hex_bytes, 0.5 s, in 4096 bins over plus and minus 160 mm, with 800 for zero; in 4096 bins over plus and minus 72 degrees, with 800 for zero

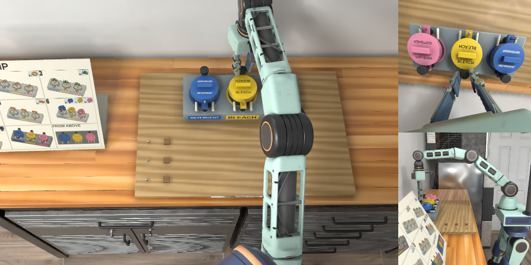R 140 1108 722, 1 100 0, -93 1 -37, 25. Base. Camera 1239, 1 91 42, 100 -1 0

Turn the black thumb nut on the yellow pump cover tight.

7FF80080280180079ABE8800800800
